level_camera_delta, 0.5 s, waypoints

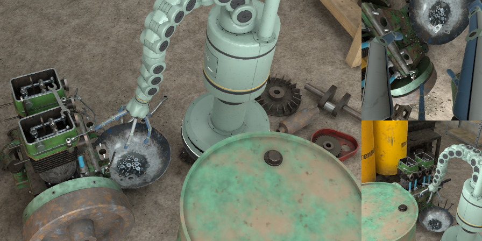R -176 1742 1296, -32 94 -13, 55 8 -83, 159, tips 0 -87 192, 138 -45 165, 51 70 192, -50 69 192, -138 -45 165. Camera 2221, 2 79 62, 100 -3 0

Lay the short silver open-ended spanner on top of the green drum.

R513397515513464514462t500514500i500500500m488482500r514480500
